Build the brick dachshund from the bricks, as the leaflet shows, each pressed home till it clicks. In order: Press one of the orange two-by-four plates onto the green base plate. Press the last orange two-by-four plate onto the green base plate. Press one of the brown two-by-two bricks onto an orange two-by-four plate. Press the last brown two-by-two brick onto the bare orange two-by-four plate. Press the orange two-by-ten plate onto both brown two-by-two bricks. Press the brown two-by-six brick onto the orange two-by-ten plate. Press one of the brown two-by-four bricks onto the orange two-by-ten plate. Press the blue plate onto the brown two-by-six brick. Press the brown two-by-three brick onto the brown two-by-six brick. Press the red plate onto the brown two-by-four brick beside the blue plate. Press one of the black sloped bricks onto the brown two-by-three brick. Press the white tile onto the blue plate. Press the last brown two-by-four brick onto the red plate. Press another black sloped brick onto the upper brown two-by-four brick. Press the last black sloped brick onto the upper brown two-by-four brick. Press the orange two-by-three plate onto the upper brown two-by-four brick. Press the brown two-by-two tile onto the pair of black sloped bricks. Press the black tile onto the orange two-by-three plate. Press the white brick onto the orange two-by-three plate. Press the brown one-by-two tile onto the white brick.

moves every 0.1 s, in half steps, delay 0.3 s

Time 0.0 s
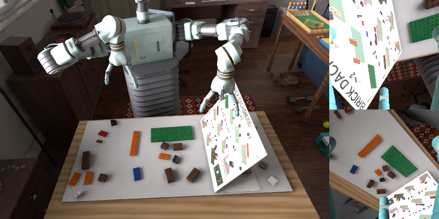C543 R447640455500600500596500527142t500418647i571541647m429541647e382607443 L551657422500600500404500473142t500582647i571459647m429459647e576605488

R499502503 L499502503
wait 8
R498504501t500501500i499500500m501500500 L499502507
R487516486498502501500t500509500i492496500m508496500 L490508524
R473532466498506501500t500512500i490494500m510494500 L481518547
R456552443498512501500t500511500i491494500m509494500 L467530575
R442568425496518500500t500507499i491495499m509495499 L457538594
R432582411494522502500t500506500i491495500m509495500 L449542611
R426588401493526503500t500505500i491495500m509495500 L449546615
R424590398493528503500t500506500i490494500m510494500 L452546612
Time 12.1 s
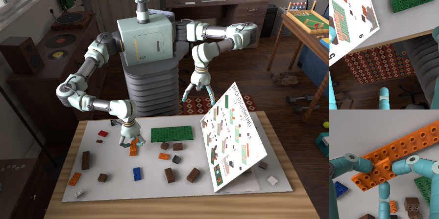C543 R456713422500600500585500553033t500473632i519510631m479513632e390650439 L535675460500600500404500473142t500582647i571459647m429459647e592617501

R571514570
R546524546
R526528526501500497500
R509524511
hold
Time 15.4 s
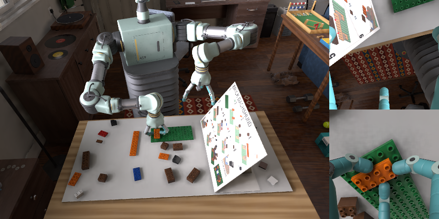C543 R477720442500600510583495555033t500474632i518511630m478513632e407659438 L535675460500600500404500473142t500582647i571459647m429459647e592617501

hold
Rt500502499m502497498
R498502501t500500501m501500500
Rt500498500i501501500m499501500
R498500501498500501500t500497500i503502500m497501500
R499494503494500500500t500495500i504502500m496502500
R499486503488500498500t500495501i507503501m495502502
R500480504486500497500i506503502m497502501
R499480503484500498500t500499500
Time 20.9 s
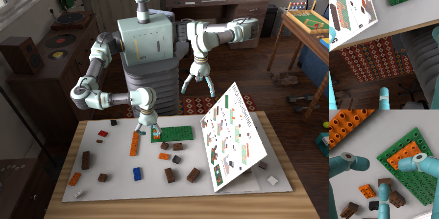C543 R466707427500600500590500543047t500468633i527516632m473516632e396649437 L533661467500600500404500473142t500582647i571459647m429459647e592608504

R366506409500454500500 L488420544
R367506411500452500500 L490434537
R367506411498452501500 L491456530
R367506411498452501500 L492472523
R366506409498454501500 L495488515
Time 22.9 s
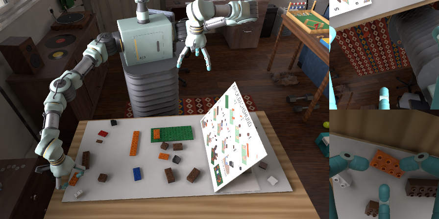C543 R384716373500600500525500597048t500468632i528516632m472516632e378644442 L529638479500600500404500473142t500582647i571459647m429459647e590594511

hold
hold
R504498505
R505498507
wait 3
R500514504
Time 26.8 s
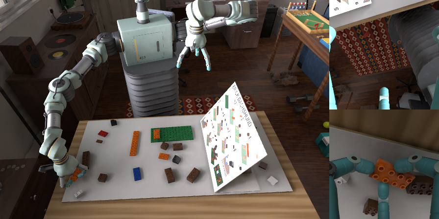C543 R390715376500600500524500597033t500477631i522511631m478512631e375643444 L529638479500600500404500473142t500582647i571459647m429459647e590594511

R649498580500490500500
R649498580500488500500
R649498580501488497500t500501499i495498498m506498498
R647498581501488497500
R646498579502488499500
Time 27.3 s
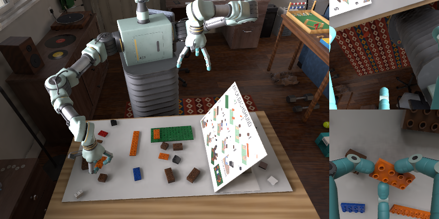C543 R420713391499600500518500598033t500476632i522512632m478512632e375641444 L529638479500600500404500473142t500582647i571459647m429459647e590594511

R646500579500488500500i494498497
R646500579500488500500
R646500579500488500500
R645498580502488499500m506498497
R646498579502488499500
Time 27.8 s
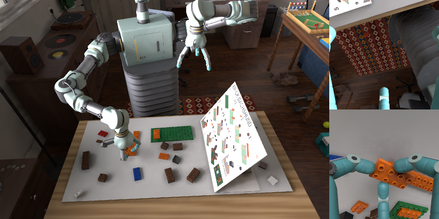C543 R451713406500600500509500600033t500476631i522511632m478511632e389643438 L529638479500600500404500473142t500582647i571459647m429459647e590594511

R645498580501490497500
R645498580499490498500i494499498
R641500577499492498500
R633500572500492500500
R619504567500492500500i494499497
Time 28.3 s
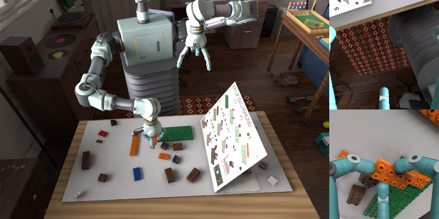C543 R485712423500600500500500600033t500476631i522511632m478511632e413645435 L530638479500600500404500473142t500582647i571459647m429459647e590594511

R600508557
R580514546499496498500
R552524530
R529530516
R509524507
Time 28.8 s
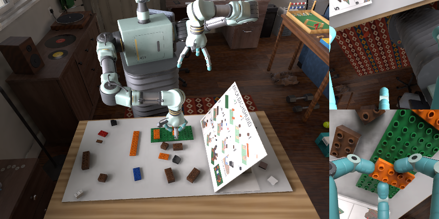C543 R506713434500600500496500600033t500476631i522511632m478511632e437646438 L530638479500600500404500473142t500582647i571459647m429459647e590594511

hold
hold
hold
hold
hold
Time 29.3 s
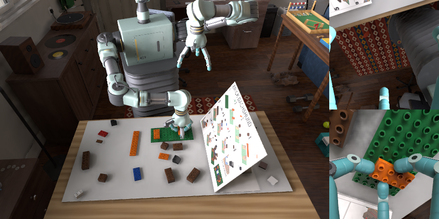C543 R510717436500600500495500600033t500476631i522511632m478511632e440649439 L530638479500600500404500473142t500582647i571459647m429459647e590594511

R496502500
R493502499m507499496
hold
hold
Ri493499497
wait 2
R498506501501498502500
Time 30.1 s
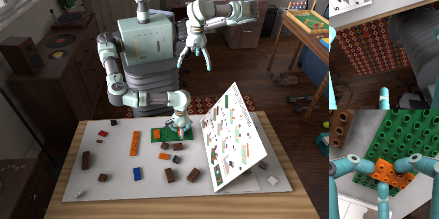C543 R510717436500600500495500600033t500476631i522511632m478511632e440649439 L530638479500600500404500473142t500582647i571459647m429459647e590594511

R497510499502496504500
R497512499t500500501
R498512501
R499510503i493500497
R499510503t500501499
R499508503
R496506502
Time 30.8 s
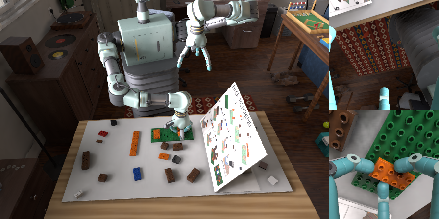C543 R510719435499600501494499600033t500476632i522511632m478511632e441650439 L530638479500600500404500473142t500582647i571459647m429459647e590594511

R496504502
R496504500
Ri493499497
R496506500
hold
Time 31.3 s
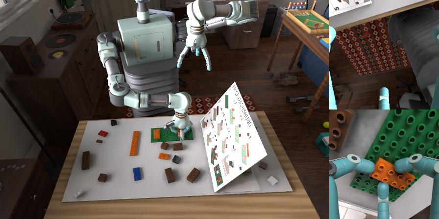C543 R510720435499600501494499600033t500476631i522512632m477511632e441651440 L530638479500600500404500473142t500582647i571459647m429459647e590594511

hold
Ri497499498m504499498
R498502501i500500501m500500501
Rt500498500i501501500m499501500
R498500501t500497500i503502500m497502500
R497494503t500495500i504502500m496502500
R497486503t500494501i504503501m496503501
R497480503499500498500
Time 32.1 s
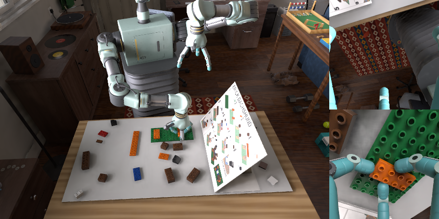C543 R510720435499600501494499600036t500475631i523512632m476512631e441651440 L530638479500600500404500473142t500582647i571459647m429459647e590594511

R498480501498500496500t500497501m499502501
R498486501i501501500
Ri501501500
hold
hold
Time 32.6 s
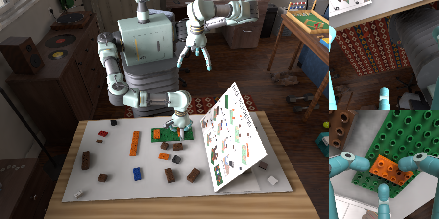C543 R510717435500600500494500600046t500469633i527515632m473515632e440649439 L530638479500600500404500473142t500582647i571459647m429459647e590594511

R498500510498514501500t500503500i496498500m504498500
R496500517498528501500t500511500i490494500m511494500
R495502524500540500500i490494500
R495502524500542500500t500512500i489494500m511494500
R494502518500530500500t500510500i494496500m505497500
Ri495497500m505497500
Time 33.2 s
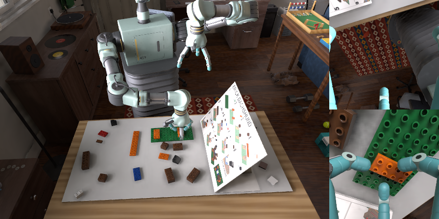C543 R510717437500600500503500600033t500475633i522512633m479512633e440649439 L530638479500600500404500473142t500582647i571459647m429459647e590594511

R497500503500506500500t500502500i496498500
R497502503t500499499i497499499m503499499
R496506502t500502497i494497496m506497496
R496510502t500501500i499500500m501500500
R498514501i501500501
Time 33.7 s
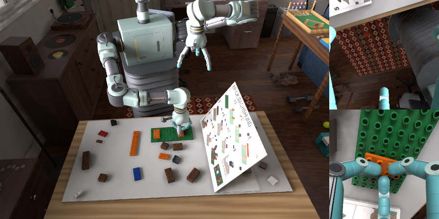C543 R509717439500600500519500598012t500486633i512507633m488507633e440651439 L530638479500600500404500473142t500582647i571459647m429459647e590594511

R498516501
R499518503
R497522503m498500501
R497526503
R496532502t500499502i501501502
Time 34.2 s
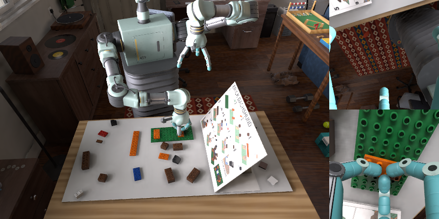C543 R509718439500600500520500598008t500487632i511506632m490506632e440652439 L530638479500600500404500473142t500582647i571459647m429459647e590594511

R496536502m497501503
R496538502t500498502i501501502m497501503
Rt500500501i498500500m501499500
Rt500501500i497499499m502498499
Rt500502500i496498499m504497499
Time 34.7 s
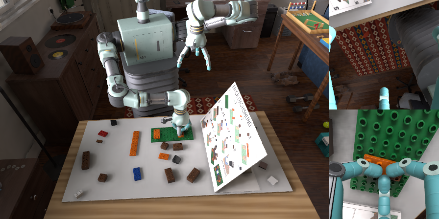C543 R510719439500600500520500598007t500489630i510505630m491506630e440653440 L530638480500600500404500473142t500582647i571459647m429459647e590594511

R494528502t500502501i497498500
R494508502i496499500m503498500
R494488502i497499501
R494474502
R496460502t500500501i498500500m502499500
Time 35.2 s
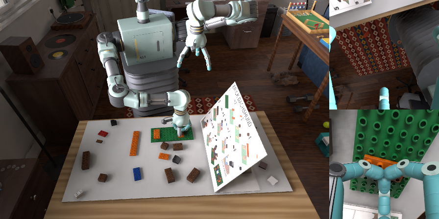C543 R510720439500600499520500598001t500491627i508503627m493504627e440653440 L530638480500600500404500473142t500582647i571459647m429459647e590595511

R505452507t500496503i504504503m496502503
R510452509
R513466510m496502503
hold
Ri501500501
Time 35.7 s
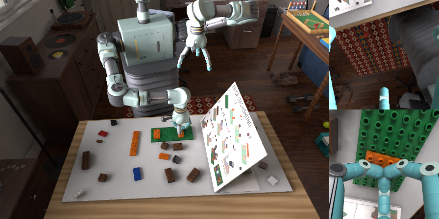C543 R510713440500600500519500598007t500488632i510506631m491505631e440648439 L530638479500600500404500473142t500582647i571459647m429459647e590594511

hold
hold
hold
R491490495500474500500t500491500i507504500m493504500
R485480489500448500500t500483502i514508500m485509500
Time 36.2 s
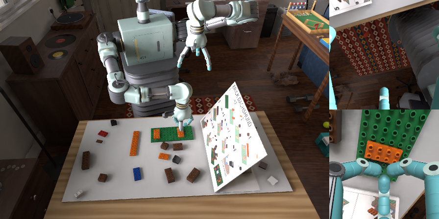C543 R512710440500600500519500598010t500487632i512506633m489506633e442646439 L530638479500600500404500473142t500582647i571459647m429459647e590594511

R477476482500424500500t500481504i520512507m479512507
R474482480500416500500t500482510i516510511m483510511
R474490479500412500500t500486511i511507510
R474492479500410500500i507504506m493504506e477478492
R476496480500410500500t500496503e480480493
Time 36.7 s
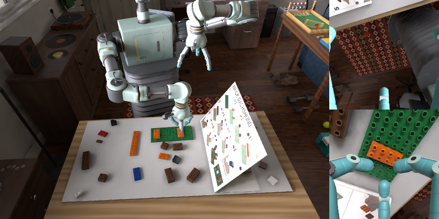C543 R510707438500600500491500600047t500469636i527516637m472516637e439641437 L530638479500600500404500473142t500582647i571459647m429459647e590594511

R477496482501410497500
R477498482502412499500
R475498482500412500500
R477498482500412500500
R477498482500410500500
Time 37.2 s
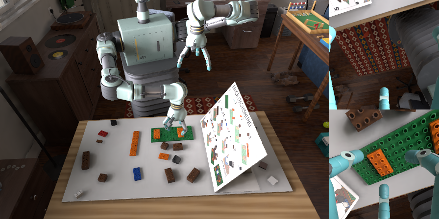C543 R504706433500600500428500570070t500457646i537521645m462522645e434637436 L530638479500600500404500473142t500582647i571459647m429459647e590594511

R478498483500410500500
R477498482500410500500
R478500483500412500500
R477500482499412498500
R477500482502412499500
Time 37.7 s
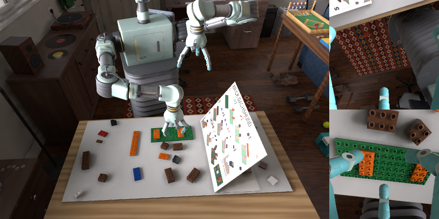C543 R500705430500600500401500513070t500457646i537521645m462522645e431632435 L530638479500600500404500473142t500582647i571459647m429459647e590594511

R474502480500410500500
R474502480500410500500
R474502479500410500500
R471508478500410500500
R473512477500414500500
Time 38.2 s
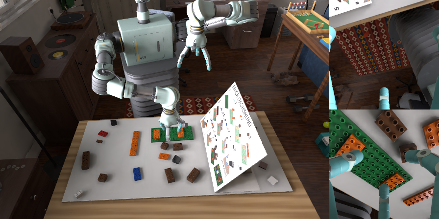C543 R495705425500600500413500451070t500457646i537521645m462522645e428628435 L530638479500600500404500473142t500582647i571459647m429459647e590594511

R478524483500434500500
R487528490500458500500
R493526499
hold
hold
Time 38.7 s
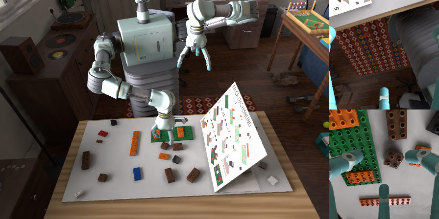C543 R491707421500600500448500414070t500457646i537521645m462522645e425628434 L530638479500600500404500473142t500582647i571459647m429459647e590594511

hold
hold
R498516501
R498530501499498498500
R496538502
